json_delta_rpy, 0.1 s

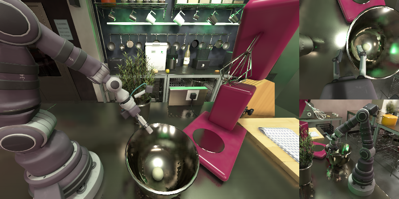R 248 -81 135, 32 -34 -88, -25 -93 27, 42. Camera 65 -278 411, 62 60 -51, 69 -72 0

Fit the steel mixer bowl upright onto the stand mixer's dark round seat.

{"arm": {"position": {"x": 0.1, "y": -0.2, "z": -0.6}}}
